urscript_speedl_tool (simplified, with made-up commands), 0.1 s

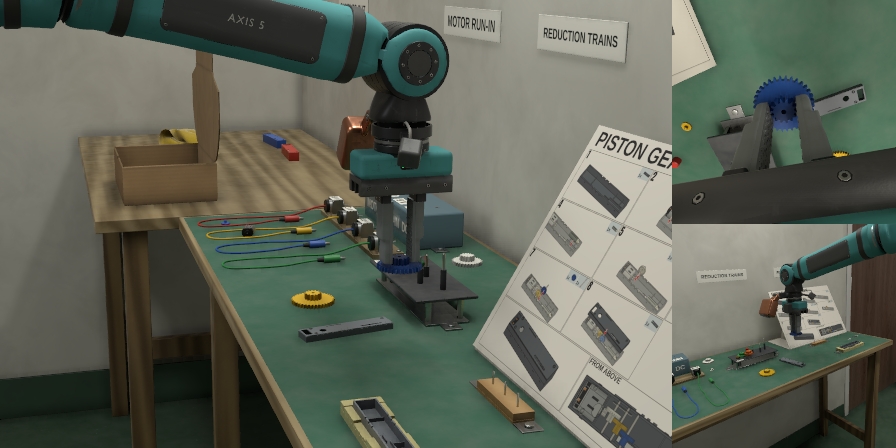R 76 320 1146, 0 100 0, -96 0 -27, 22. Base. Camera 439, 0 24 97, 100 0 0

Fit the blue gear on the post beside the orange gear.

speedl(in_tool([-0.235, -0.135, -0.009, 0.05, -0.04, 0.08]), a=5)
rq_move(229)
set_base([0.000, 0.000, 0.00])
